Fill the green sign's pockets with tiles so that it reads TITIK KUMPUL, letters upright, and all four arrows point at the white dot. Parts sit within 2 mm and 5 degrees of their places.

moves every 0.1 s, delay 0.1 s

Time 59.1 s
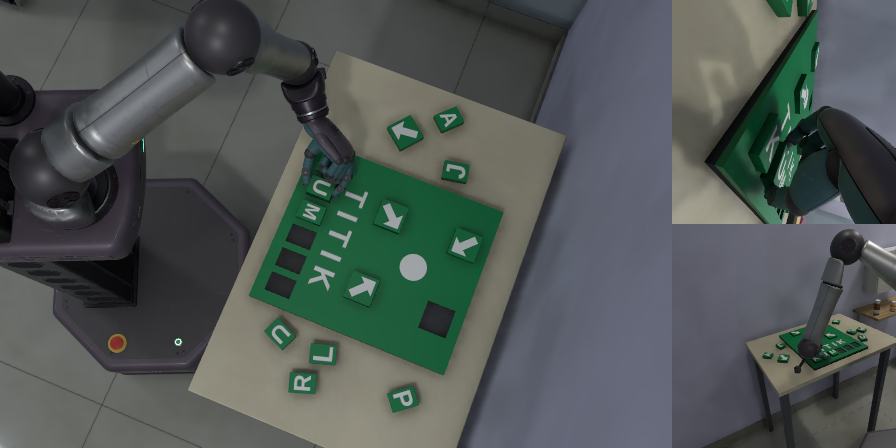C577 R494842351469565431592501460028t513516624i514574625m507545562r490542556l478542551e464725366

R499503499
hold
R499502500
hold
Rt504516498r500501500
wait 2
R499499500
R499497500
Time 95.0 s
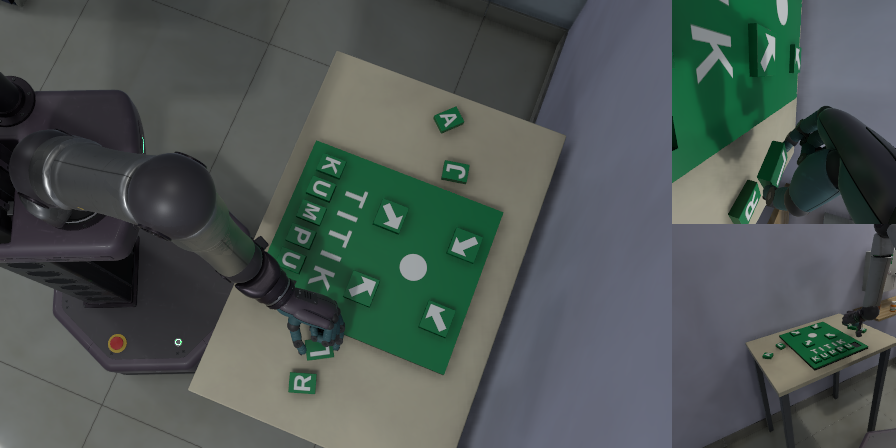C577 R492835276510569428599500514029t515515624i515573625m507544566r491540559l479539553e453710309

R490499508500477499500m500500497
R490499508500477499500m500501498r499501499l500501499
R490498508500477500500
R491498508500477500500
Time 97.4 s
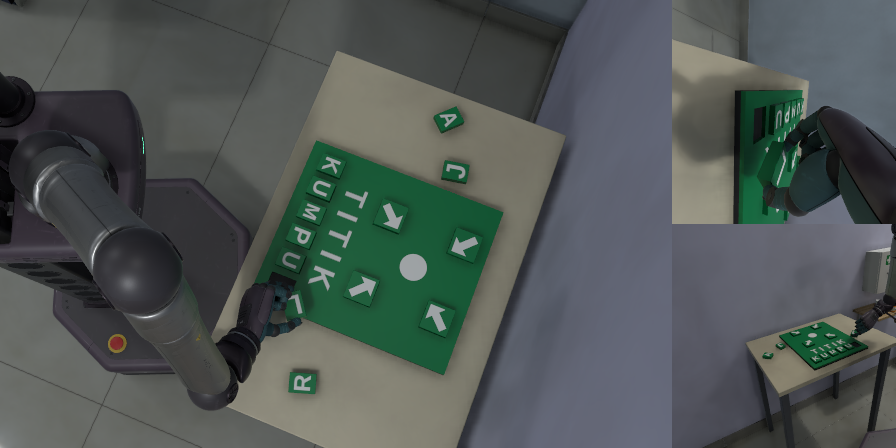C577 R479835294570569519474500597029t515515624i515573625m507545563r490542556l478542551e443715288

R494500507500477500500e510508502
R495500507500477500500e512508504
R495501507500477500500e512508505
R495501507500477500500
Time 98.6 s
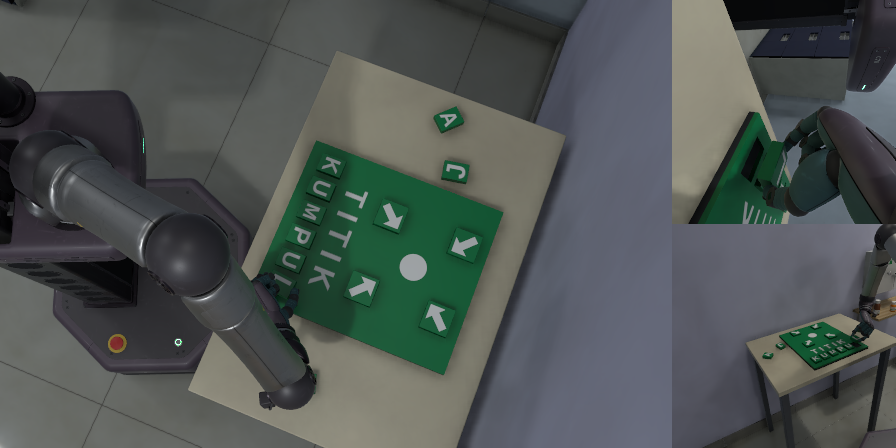C577 R474836303533569565411500546029t515515624i515573625m507545563r490542556l478542551e455723294

R499512502t499516498r500501500
R499508500e507508503
hold
hold
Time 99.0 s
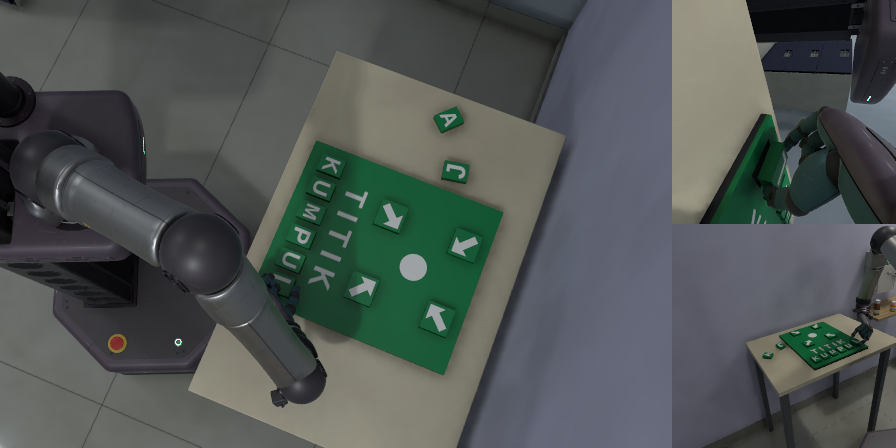C577 R473840303528569567408500539029t514515624i515573625m507545563r490543556l478542551e458726295

Rt502515498
hold
hold
R498501500500501501500
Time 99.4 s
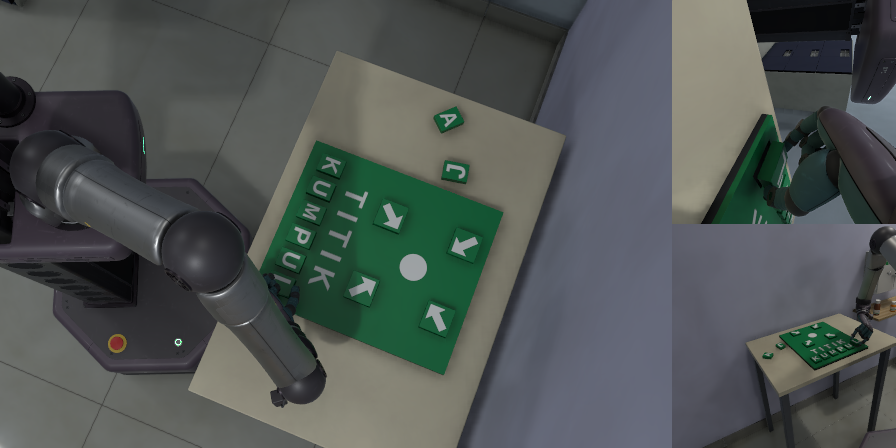C577 R473840303528569566408500539029t514515624i515573625m507545563r490543556l478542551e459727296

R498502500500503501500
R498504500
R499504500
R500504501
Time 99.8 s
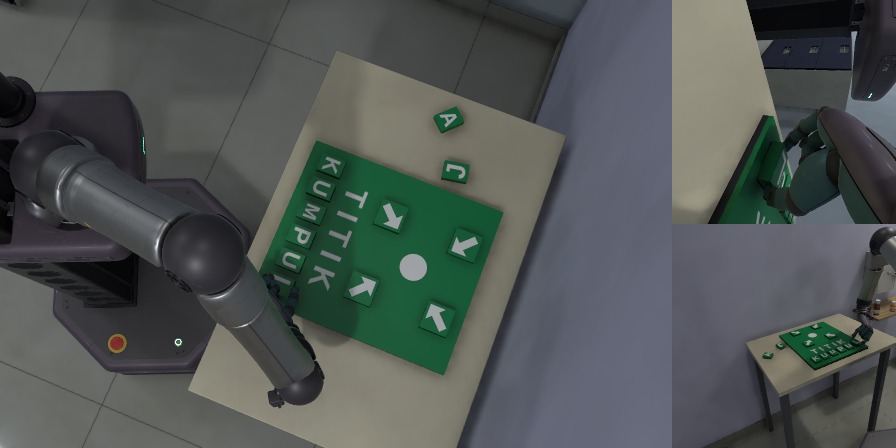C577 R473841303529569566409499542029t514515624i515573625m507545563r490543556l478542551e459727296

R500503501
R500503501
R499503500
hold
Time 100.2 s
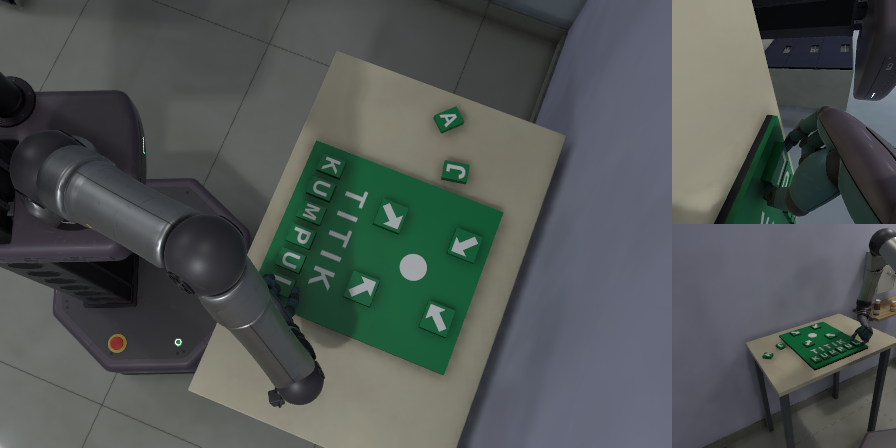C577 R473843303529569566409499542029t514515624i515573625m507545563r490543556l478542551e460728295

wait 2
Rt501508499i501492499
R499499501t501500500i501500500
R499498501t500498500i500502500
R499496501t500496500i500504500
R499490500t500491500i500512500m500499503r500499502l500499501
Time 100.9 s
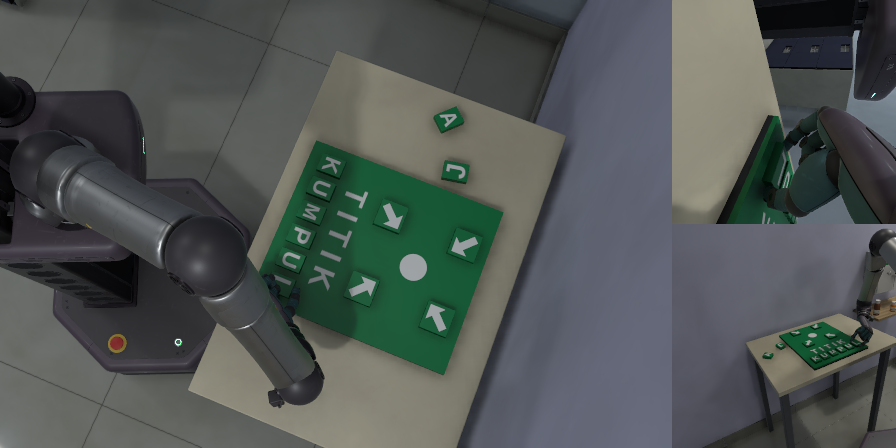C577 R473843303530569566409499542031t514514624i515575626m507545563r490543556l478542551e460728295

R499483499t501484500i500519500m500499506r500500504l501497503
R501472494t501489500m500500506r500499503l500499504
R503464487m500500506r500498506l500499503
R506458478t501499500m500500505r500498505l501499505
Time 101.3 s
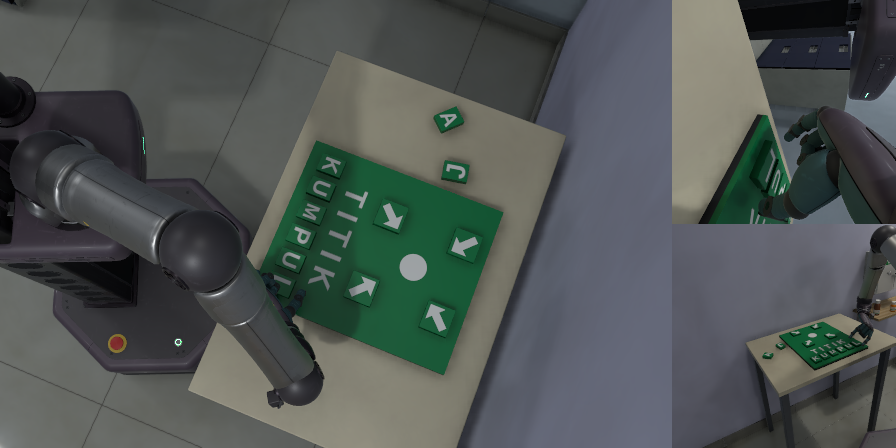C577 R473838303529569566409499542054t514500625i515593626m507544568r490542559l478540553e458725296

R507456472r500499505
R507458469m499500502r500500502l501500504
R507463471r500500502l500500502
R506471476m500500501r500500501
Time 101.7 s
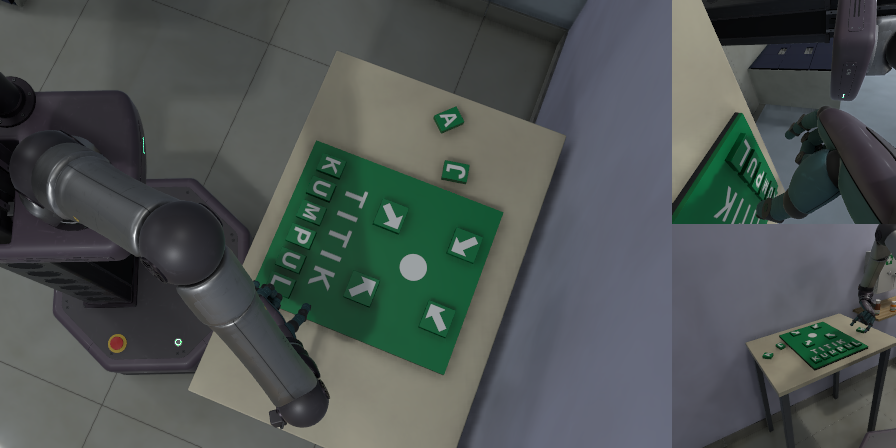C577 R475825295529570566409499542056t515499625i515595626m507544573r490540565l479539558e454718297

R504479483
R502488490
hold
hold
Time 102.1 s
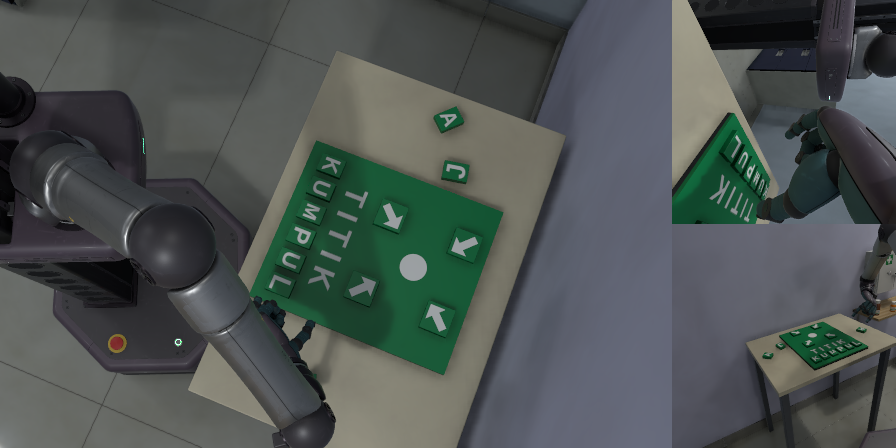C577 R477815286529569566409499542056t515499625i515595625m506544574r490540566l479539560e452717296

R499499500
hold
hold
hold
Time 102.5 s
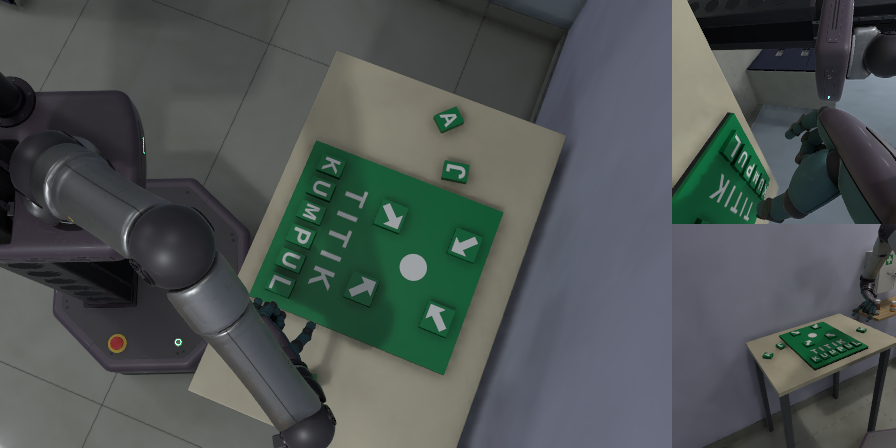C577 R478814286529569566409499542056t515499625i515595625m506544574r490540566l479539560e452717296

hold
hold
hold
hold
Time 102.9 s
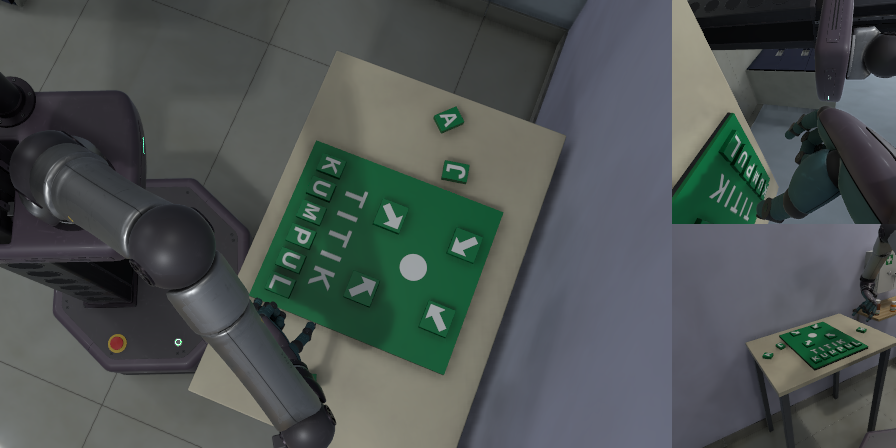C577 R478814286529569566409499542056t515499625i515595625m506544574r490540566l479539560e452717296

done
